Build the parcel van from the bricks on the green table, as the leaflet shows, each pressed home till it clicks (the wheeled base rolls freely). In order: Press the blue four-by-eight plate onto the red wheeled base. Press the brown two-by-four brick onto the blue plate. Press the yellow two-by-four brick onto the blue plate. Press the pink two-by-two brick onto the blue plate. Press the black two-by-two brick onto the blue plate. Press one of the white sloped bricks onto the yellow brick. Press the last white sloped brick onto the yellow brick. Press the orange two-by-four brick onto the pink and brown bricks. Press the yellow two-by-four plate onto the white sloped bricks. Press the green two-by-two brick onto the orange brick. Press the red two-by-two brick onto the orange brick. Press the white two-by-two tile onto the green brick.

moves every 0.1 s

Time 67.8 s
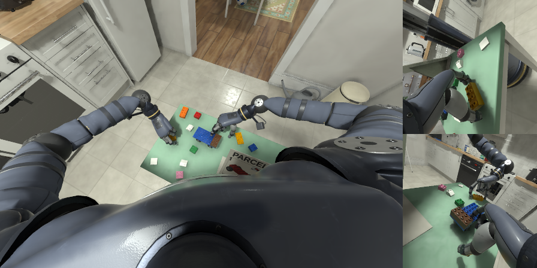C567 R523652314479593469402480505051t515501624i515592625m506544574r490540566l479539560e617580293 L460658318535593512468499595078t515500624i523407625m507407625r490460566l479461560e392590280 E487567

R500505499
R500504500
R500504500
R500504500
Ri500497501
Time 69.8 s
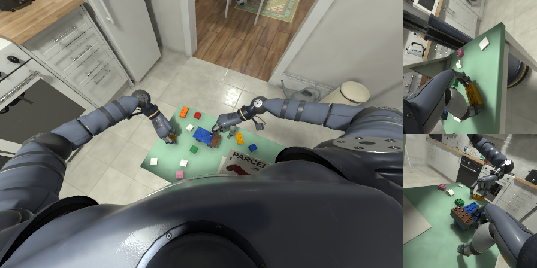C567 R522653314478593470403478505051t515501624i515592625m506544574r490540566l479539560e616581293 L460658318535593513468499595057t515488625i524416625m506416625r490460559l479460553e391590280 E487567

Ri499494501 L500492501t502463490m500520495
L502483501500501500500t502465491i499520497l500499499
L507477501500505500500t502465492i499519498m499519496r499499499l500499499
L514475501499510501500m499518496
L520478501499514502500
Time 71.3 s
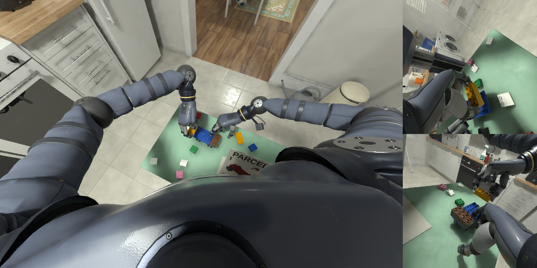C567 R522652314478593470403478505051t515501624i515592625m506544574r490540566l479539560e616581293 L490638318533593486539501592057t515489624i523416625m506416625r490457556l478458551e424581304 E487567

L517512502500511499500t503462491m500519496e525494508
L509516501500507499500t503463491i498519498
L503515501t503464491m499518496
Ri499492501 L500509500i499518498
hold
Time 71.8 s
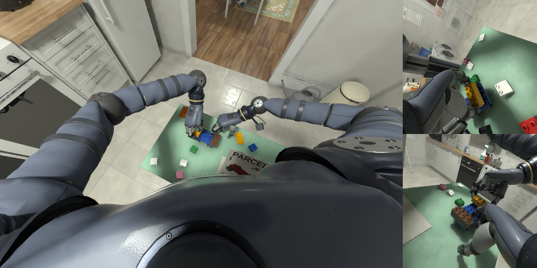C567 R522652314478593470403478505052t515501624i515593625m506544574r490540566l479539560e616580293 L495644319532593482549500587057t515489624i523416625m506416625r490457556l478458551e432581306 E487567

Lt503461490i499520497m500520495
hold
L500501501
hold
hold
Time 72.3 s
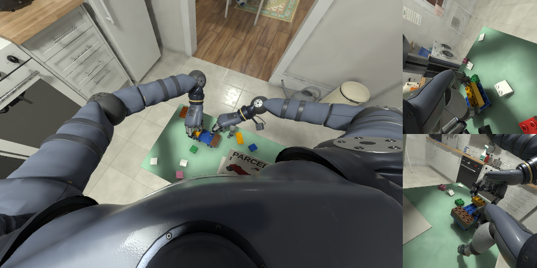C567 R522652314478593470403478505051t515501624i515592626m506544574r490540566l479539560e616580293 L495644319532593482549500587057t515489624i524416625m507416625r490457556l478458551e432581306 E487567

L499502501500500499500
Ri500493500 L499504502
L499506502500499499500
L500506501t503462491m499519496
L500505501500500500500
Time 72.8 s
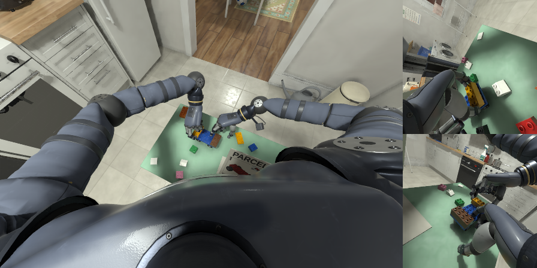C567 R522652314478593470403478505051t515501624i515592625m506544574r490540566l479539560e616580293 L494646319534592482548499588057t515489624i524416625m507416625r490457556l478458551e432582305 E487567

L500504501
hold
L499502501
hold
Ri499495500 L499502500
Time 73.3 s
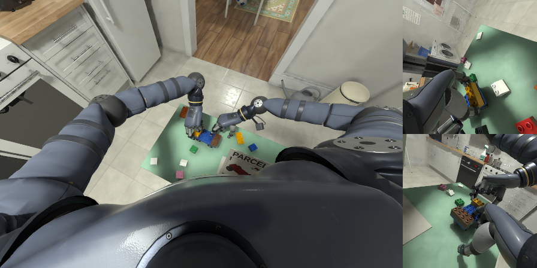C567 R522652314478593470403478505051t515501624i515592625m506544574r490540566l479539560e616580293 L494647319534592482548499588057t515489624i524416625m507416625r490457556l478458551e432582305 E487567

Ri499495501
L500502499
L501502499
L501502500
L501502501
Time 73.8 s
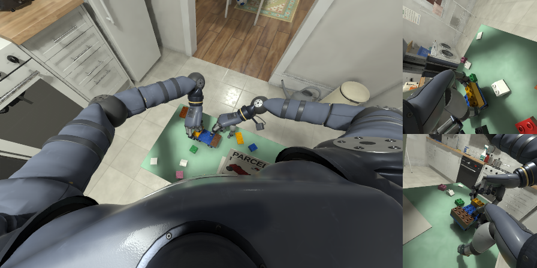C567 R522652314478593470403478505051t515501624i515591626m506544574r490540566l479539560e616580293 L494647319534593482548499588057t515489624i524417625m507416625r490457556l478458551e432582305 E487567

hold
Ri499495500 L500502502t505462490
Ri498495500
hold
L500503500t505458488i498522497m499521495
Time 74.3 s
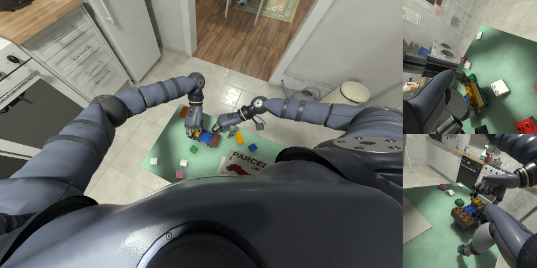C567 R522652314478593470403478505052t515501624i514593625m506544574r490540566l479539560e616580293 L494647319534593482548499588057t515489624i524416625m507416625r490457556l478458551e433582305 E487567

L500505500
L500509500501500500500
L500511500
Ri500495500 L499513500t504459488i499521497
L499513500500500499500
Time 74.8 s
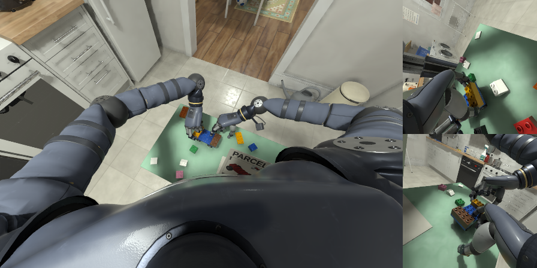C567 R522652315478593470403478505051t515501624i514592625m506544574r490540566l479539560e616580293 L494648320534593483549498587057t514489624i522416625m506416625r490457556l478458551e433583305 E487567

L499513500
Ri500495501 L499513500501499500500
hold
L500510501500500501500t505459490m501519496
Ri500496501 L500507501
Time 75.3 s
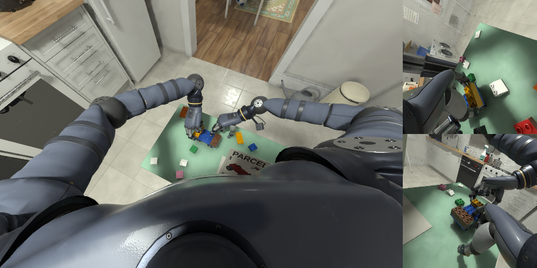C567 R522652315478593470403478505051t515501624i515592625m506544574r490540566l479539560e616580293 L494649320535592483548498588057t512489624i522417625m505417624r490457556l478458551e432583305 E487567

Ri499496501
L500507501
hold
hold
L501504500
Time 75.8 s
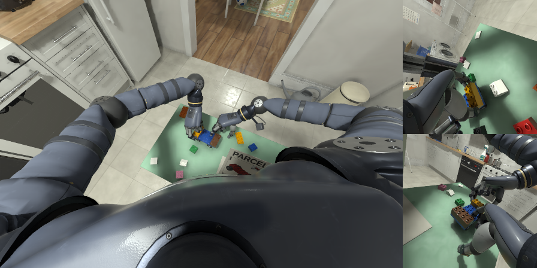C567 R522652315478593470403478505051t515501624i515592626m506544574r490540566l479539560e617580293 L494648320534592483548498588057t513489624i523417625m506417624r490457556l478458551e432583305 E487567

L501501500499500501500
Ri500496500 L500501501t505460490i499519498
hold
hold
Ri499495500
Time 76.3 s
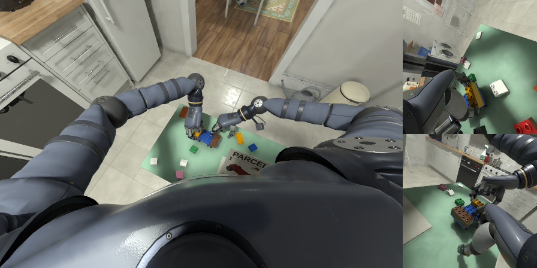C567 R522652314478593470403478505052t515501624i515593625m506544574r490540566l479539560e616580293 L494648319534592482548499588057t513489624i523417625m507417625r490457556l478458551e433583305 E487567

Lt503469494i499515498m499515497
Ri499494500 Lt501489500i500505500m500505500
Lt500501500i500499500m500499500
Lt500502500i500498500m500498500
Lt500503500i500497500m500497500
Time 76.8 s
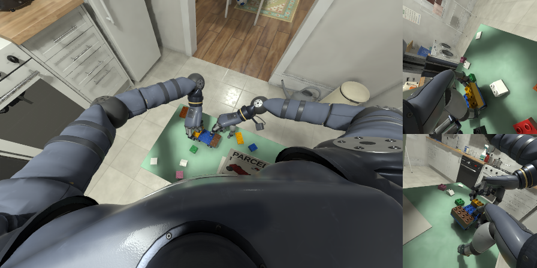C567 R522652314478593469403478505052t515501624i515593625m506544574r490540566l479539560e616580293 L494648319534592482548499588062t513492624i523415625m506414625r490457556l478458551e433583305 E487567

L501501500t500503500i500496500m500496500
Ri499494501 Lt501510500i500491500m500491500r500502503l501502502
L500500500t501507500i500494500m500494500r500503504l501503503
Lt502504500i500498500m500498500r500501505l500502505
Ri499493501 Lt501499500r500501503
